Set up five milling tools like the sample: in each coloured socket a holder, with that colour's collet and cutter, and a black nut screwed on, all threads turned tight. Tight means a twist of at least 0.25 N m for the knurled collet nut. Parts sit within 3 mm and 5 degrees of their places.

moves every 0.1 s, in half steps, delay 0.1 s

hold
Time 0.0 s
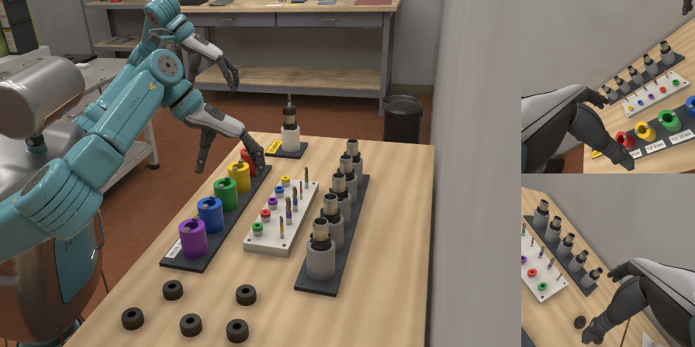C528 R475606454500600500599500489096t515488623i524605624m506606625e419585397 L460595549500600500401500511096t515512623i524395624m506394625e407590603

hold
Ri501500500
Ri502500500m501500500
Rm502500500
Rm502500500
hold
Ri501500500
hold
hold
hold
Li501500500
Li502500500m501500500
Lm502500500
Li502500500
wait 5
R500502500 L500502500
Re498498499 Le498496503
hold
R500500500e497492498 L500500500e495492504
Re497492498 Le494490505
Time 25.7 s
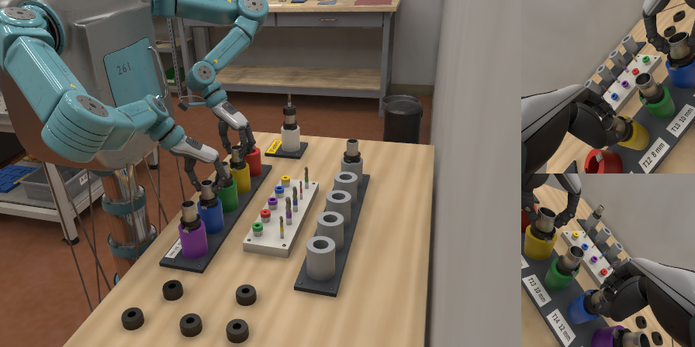C528 R456641500501600500600499494022t515529624i524565625m506566625e418571432 L472641548500600500413500549028t515475624i524433626m506432626e486563616

L500500500t500507499i499491499m500492499
Lt500507500i500490499m500491499
Lt500505500m500494500
Li501498500m500499500
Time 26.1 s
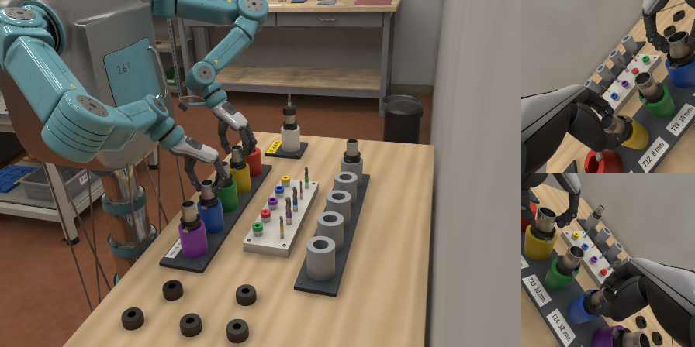C528 R456641500501600500600499494022t515529624i524565625m506566625e418571432 L472641548500600500413500549043t515482624i523424625m506424625e486563616

L501498498
L501496498
L500488500t500501500i500499500m500499500
L500474500
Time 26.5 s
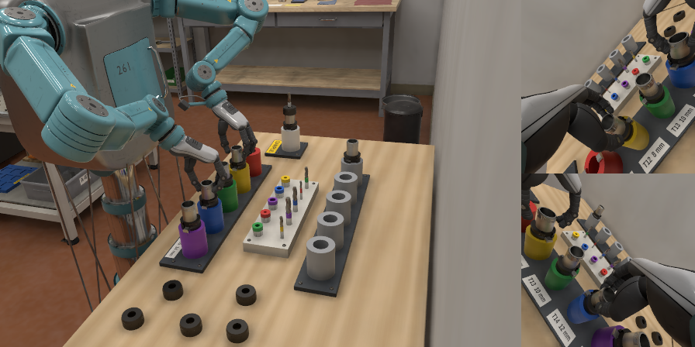C528 R456641500501600500600499494022t515529624i524565625m506566625e418571432 L472639548500600500413500549043t515483624i524424625m506424625e486562617

Rt501528490 L508462498
L520454499e505460511
L544460499500502500500e502452521
L574476498500504500500e498456530
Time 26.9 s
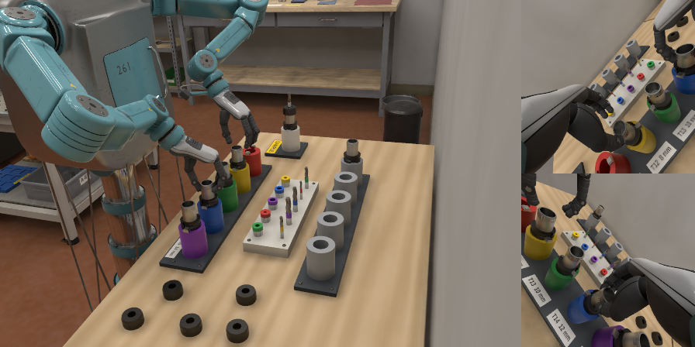C528 R456641500501600500600499494023t515529624i524565625m506566625e418571432 L477631548500600500413500550044t515483624i524423625m506424625e487554620

L599488498500506500500e496460534
L608494499500506500500e495468528
L609496498500506500500e497472515
L609498498500508500500e499476504
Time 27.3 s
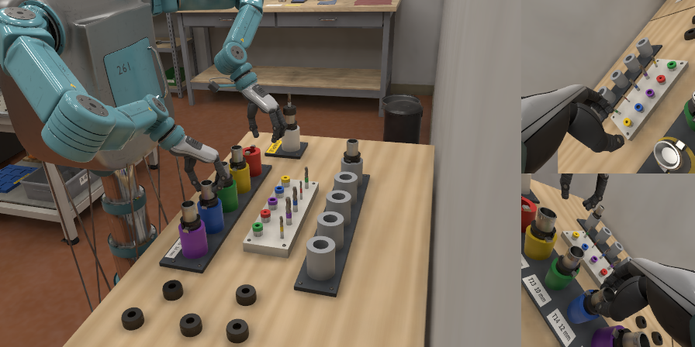C528 R456641500500600500600500494023t515528624i524565625m506566625e418571432 L501630547499600500416499554044t515483624i524423625m506424625e486547625

L609498498500508500500e502482494
L609498498498506499500e504484488
L609498498498506499500e505494482
L608500499501506498500e506504477
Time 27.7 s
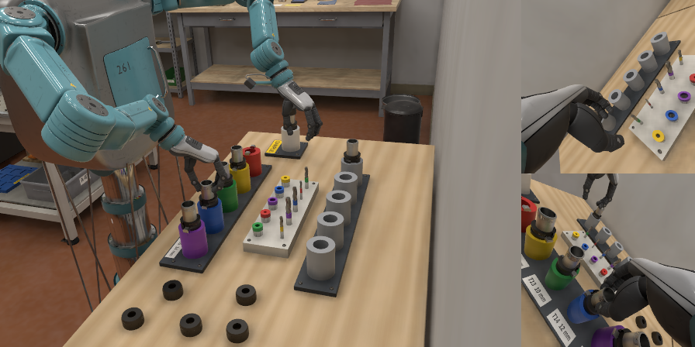C528 R456641500500600500600500494023t515528624i524565625m506566625e418571432 L524630547499600500419499558044t515483624i524423625m506424625e487544622

L608500499501506498500e507510469
L606498498500506500500e507514461
L594498497498506499500
L577500498
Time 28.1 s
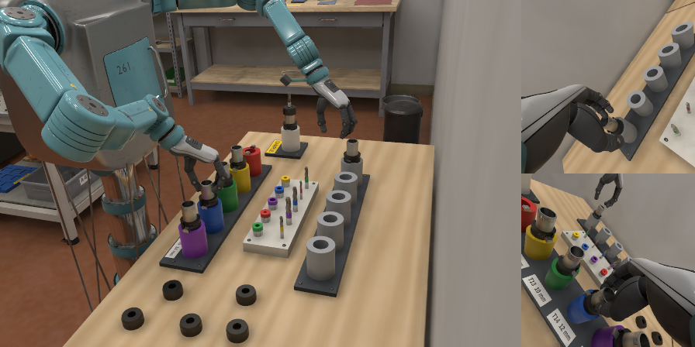C528 R456641500500600500600500494023t515528624i524565625m506566625e418571432 L543629547499600500421499561045t515483624i524423625m506424625e489546615

L553512500501504498500
L529530501
L512542501
L503546499
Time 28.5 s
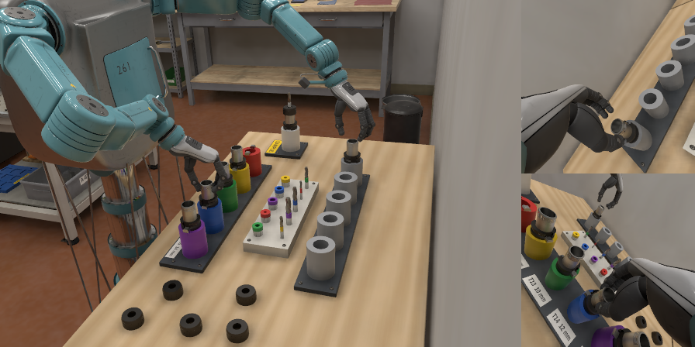C528 R456641500500600500600500494023t515528624i524565625m506566625e418571432 L551636547499600500422499563045t515483624i524423625m506424625e489553609

L503538499t500494500i500505500m500505500
L500526500t500489500i500511500m500511500
L500512500t500488500i500512500m500512500
L500504500t500489500i500511500m500512500
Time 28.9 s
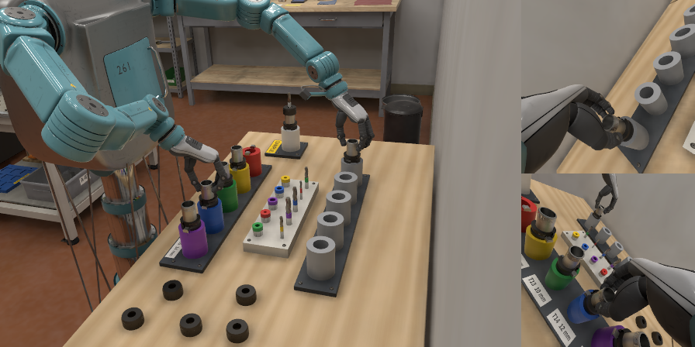C528 R456641500500600500600500494023t515528624i524565625m506566625e418571432 L551640547500600500422499563027t515474624i524432625m507432625e488557607

Lt501500500i499500500m500501500
Lt502489496i499503498m500505497
Lt503477491i498509496m499510494
Lt503471489i498513496m499514494
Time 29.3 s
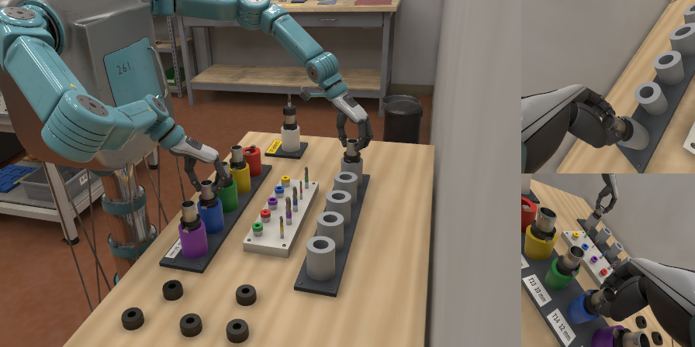C528 R456641500500600500600500494023t515528624i524565625m506566625e418571432 L551641547500600501422499563023t515472623i524434625m506434625e488557607

Lt503473490
Lt503473490i498514496m500515494
hold
L501498498t502473490
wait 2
L501482498
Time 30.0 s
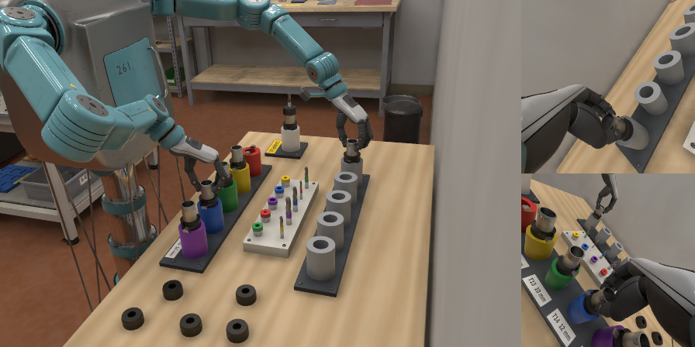C528 R456641500500600500600500494023t515528624i524565625m506566625e418571432 L551641547500600500422499563022t515472624i524434625m507434625e488557607

L501462498e504468508
L501434498
L498414499
L493414500
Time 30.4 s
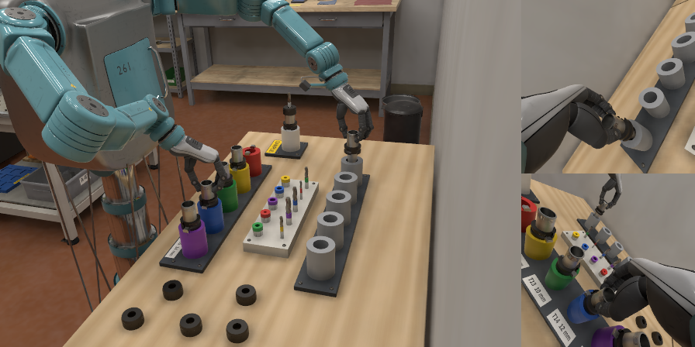C528 R456641500500600500600500494023t515528624i524565625m506566625e418571432 L551627547500600500422500563022t515472624i524434625m507434625e489549611

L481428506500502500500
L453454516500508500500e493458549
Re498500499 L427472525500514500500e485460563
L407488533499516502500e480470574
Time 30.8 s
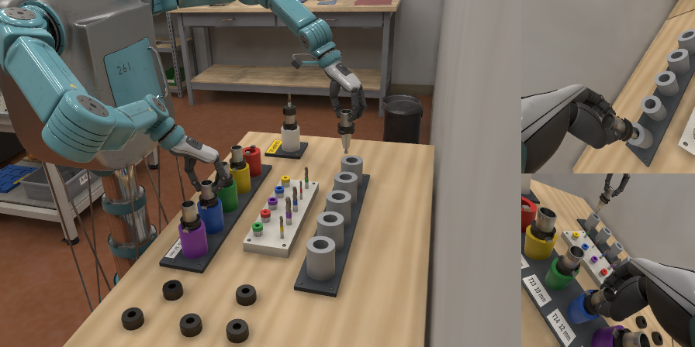C528 R456641500500600500600500494023t515528624i524565625m506566625e418571432 L540618551501600500426500568022t515472624i524434625m507434625e487540621

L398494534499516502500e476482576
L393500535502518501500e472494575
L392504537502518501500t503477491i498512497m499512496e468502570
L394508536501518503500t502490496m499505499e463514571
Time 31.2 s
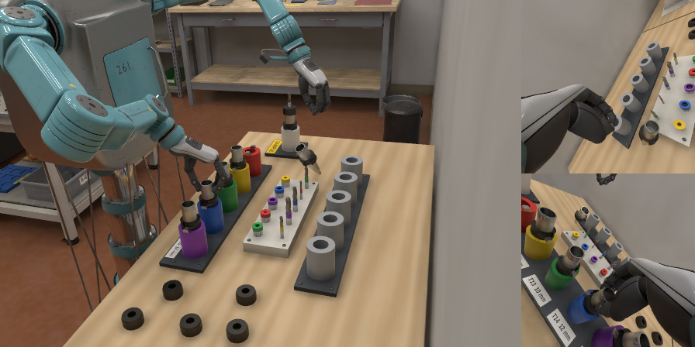C528 R456641500500600500600500494023t515528624i524565625m506566625e418571432 L520617557501600500434501575000t516452617i522444622m506446620e481537637

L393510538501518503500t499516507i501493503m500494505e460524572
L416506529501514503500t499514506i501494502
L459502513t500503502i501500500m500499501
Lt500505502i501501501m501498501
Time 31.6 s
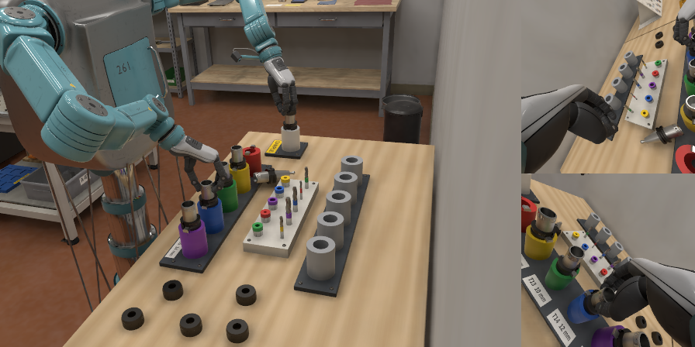C528 R456641500500600500600499494022t515528624i524565625m506566625e418571432 L504618563501600499441501581007t515462623i523439624m506441625e475541648

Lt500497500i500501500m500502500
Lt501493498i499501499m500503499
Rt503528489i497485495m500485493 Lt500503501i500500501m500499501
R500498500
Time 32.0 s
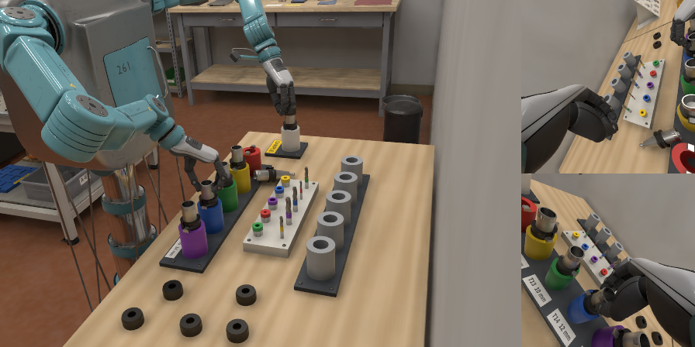C528 R456641500500600500600500494023t515528624i524565625m506566625e418571432 L504618563500600500442500581003t516460623i523441625m506443625e475541648

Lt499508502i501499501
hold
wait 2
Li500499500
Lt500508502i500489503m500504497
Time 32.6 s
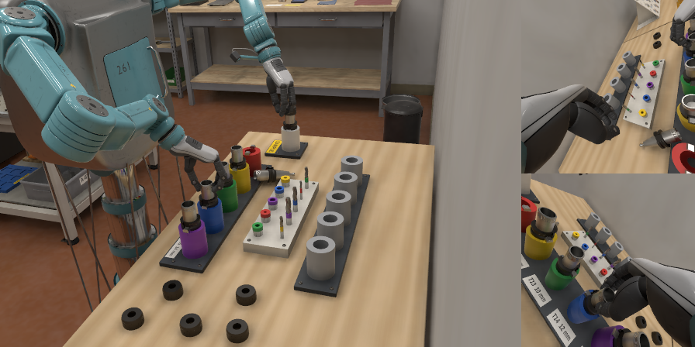C528 R456640500500600500600500494023t515528624i523565625m506566625e418571432 L504618563500600500442500581010t515466624i524441625m506441626e475541648

Lt499524503i499473503m499516479
Lt500536501i494464500m499517462
Lt501537497i494466496m501509456
Lt501526496i495478496m501501472
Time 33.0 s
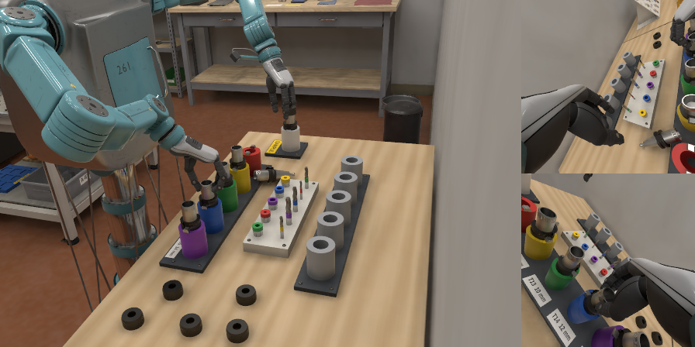C528 R456640500500600500600500494023t515528624i523565625m506566625e418571432 L504618563500600500442500581052t515499626i520404627m506459588e475541648

Li495490497
Li497497499m500499496
hold
Lt500496501i500504501
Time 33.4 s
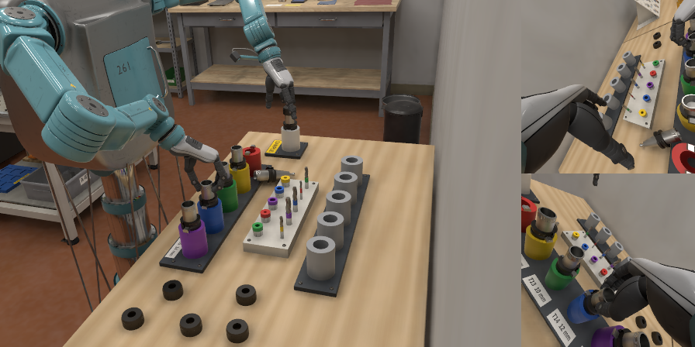C528 R456640500500600500600500494023t515528624i523565625m506566625e418571432 L504618563500600500442500581071t515512623i516395624m506457575e475541648

L497504501499502502500t500490501i500509501m500500499
L494510498498506503500t500485501i500513501
L492518497497510505500t499487500
L491522496497512505500t499488500i499510499
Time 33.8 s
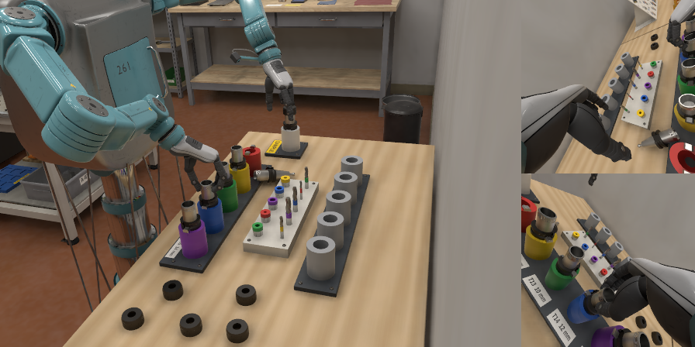C528 R456640500500600500600500494023t515528624i523565625m506566625e418571432 L503621562497600498446500584048t515496624i516410626m506457574e475541647

L490528498495514507500t500487500i500511500e502516497
L485532497495518511500t500488500i499512500e503520495
L482536497494518513500t500495500i500505500e505520493
L483536496495520511500t500497500i500505500e505522493
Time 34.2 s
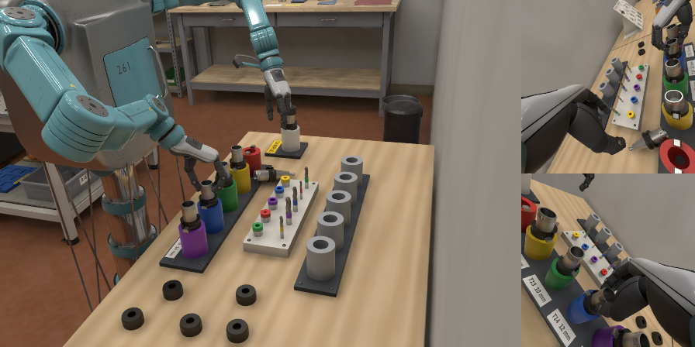C528 R456640500500600500600500494023t515528624i523565625m506566625e418571432 L500627562490599496455500589031t515485624i515421626m506457574e476545646

L485538494495520511500t500498500e506530487
L485538494495520511500t500501500i500502500e505532489
L483538496496520512500t501494499i501508499m500500499
L483538496496520512500t500499500i500501500m500499500
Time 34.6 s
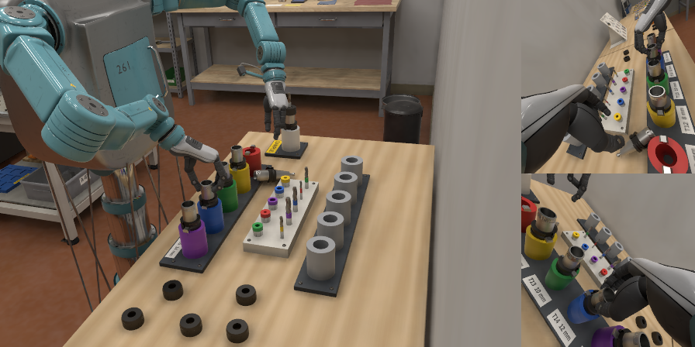C528 R456640500500600500600500494023t515528624i523565625m506566625e418571432 L496636560480598495470499596026t515482624i516427625m506457574e477551644

L485536494496520512500t500499500i500499500m500500501
L483536496496520512500m500500501
L485534494496518512500
L487530494498516510500
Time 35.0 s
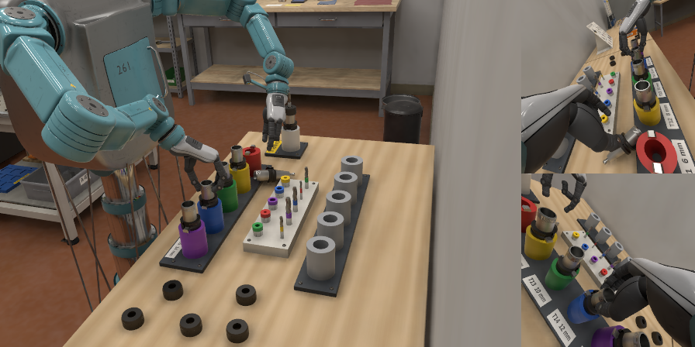C528 R456640500500600500600500494023t515528624i523565625m506566625e418571432 L492643559470595495484500599028t515483624i515424625m506456575e478560640

L491524496498512506500
L492518497499508504500
L494512498499506504500
L496508499
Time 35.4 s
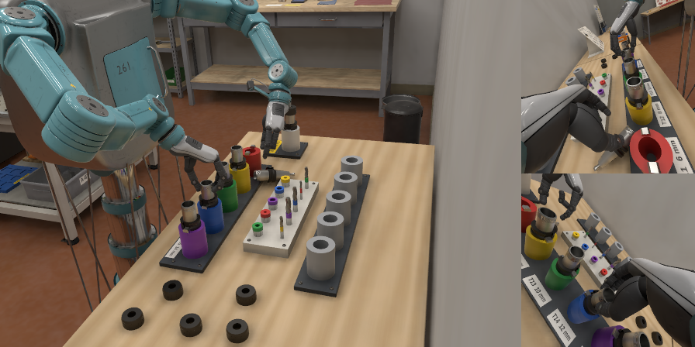C528 R456640500500600500600500494023t515528624i523565625m506566625e418571432 L491647559467594497490500599028t515483624i515424625m506456575e478565638

L497506501499504502500
L500510500
L498520499
L498528499
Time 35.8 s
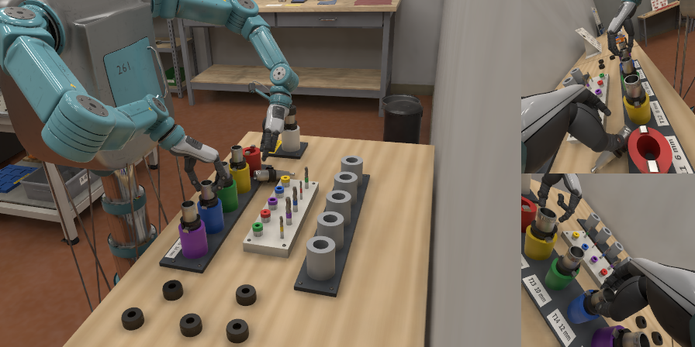C528 R456640500500600500600500494023t515528624i523565625m506566625e418571432 L490649559466594497491500600028t515483624i515424625m506456575e478567637

L500524500
L500516500
hold
hold
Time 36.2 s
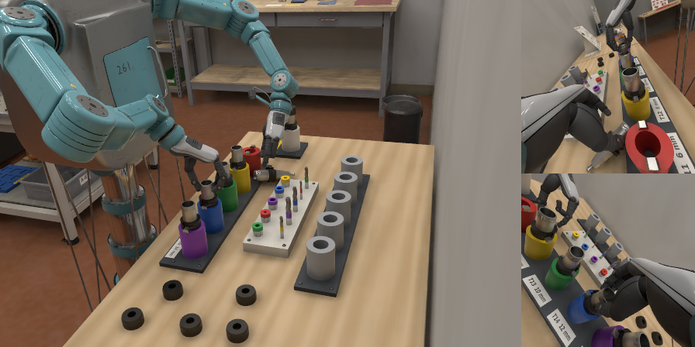C528 R456640500500600500600500494023t515528624i523565625m506566625e418571432 L490653559466594497491500600028t515483624i515424625m506456575e477569636

hold
hold
hold
L499500502
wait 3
L500512500
L500522500
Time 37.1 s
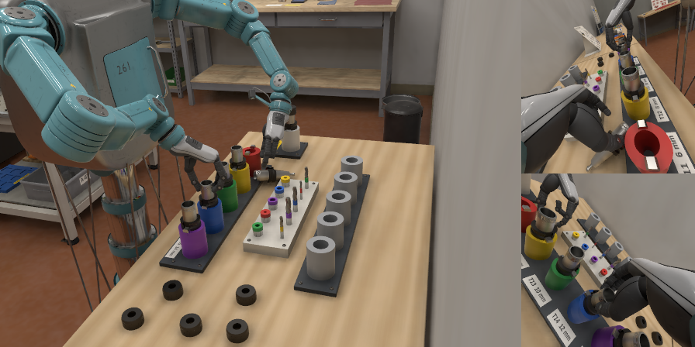C528 R456640500500600500600500494023t515528624i523565625m506566625e418571432 L490654559466594497491500600028t515483624i515424625m506456575e477570635

L500526500e502510487
L500526500e502510487
L500526500e500512490
L499526502e497518491
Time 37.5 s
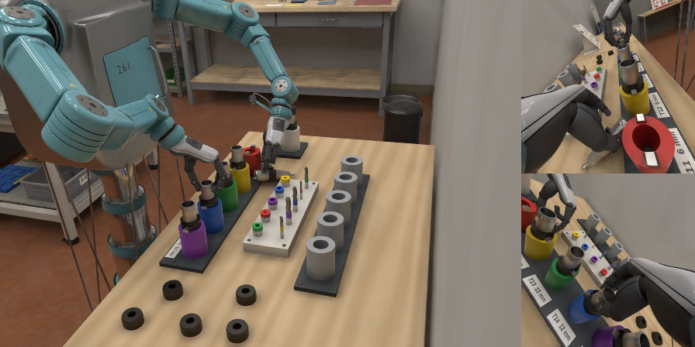C528 R456640500500600500600500494023t515528624i523565625m506566625e418571432 L490659559466594497491500600028t515483624i515424625m506456575e477572633

L502520501e497514493
L500514500e497512493
L500514500
L500516500
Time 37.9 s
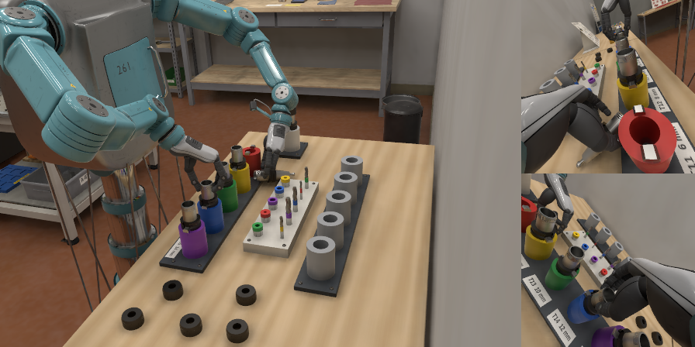C528 R456640500500600500600500494023t515528624i523565625m506566625e418571432 L490663559466594497491500600028t515483624i515424625m506456575e477575632

L500516500
L500510500
hold
L500502500
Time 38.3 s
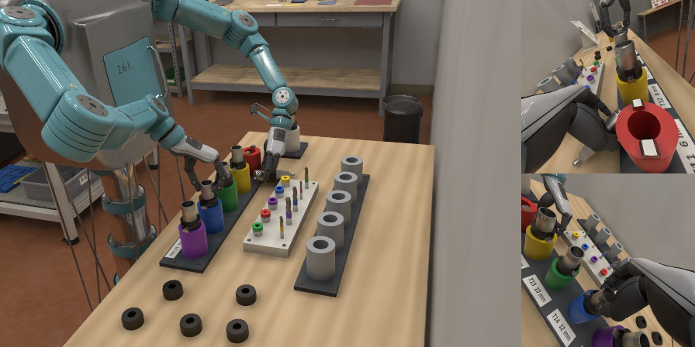C528 R456640500500600500600500494023t515528624i523565625m506566625e418571432 L490666559466594497491500600028t515483624i515424625m506456575e476577631

Lt500497500i500503500
Lt500491500i500508500
Lt500499500i500512500
Li500512500
Lt500493499i501505499m500500499
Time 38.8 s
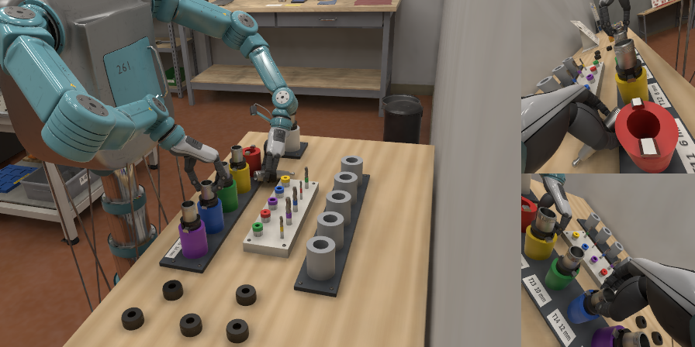C528 R456640500500600500600500494023t515528624i523565625m506566625e418571432 L490666559466594497491500600023t515482625i515432626m506456575e476577631

L500500500t501478496i502512496m500500497
Lt502472492i503520491
Lt501482495i502515494m500500497
Lt500492498i501509497m500500497
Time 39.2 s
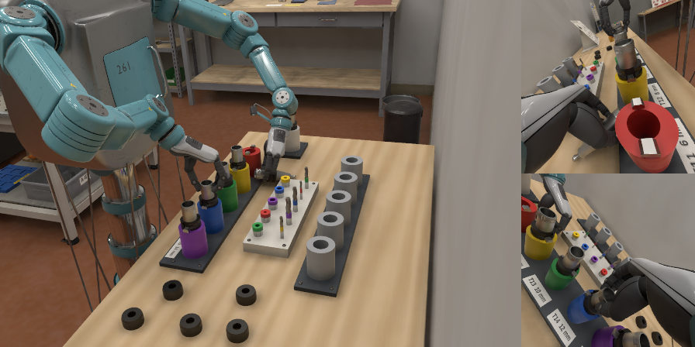C528 R456640500500600500600500494023t515528624i523565625m506566625e418571432 L490666559466594497491500600014t516475624i516435624m506456571e476577631

Lm500500497
Lt500491498m500500497
Lt501488497i502512497m500500497
hold
Lm500500497
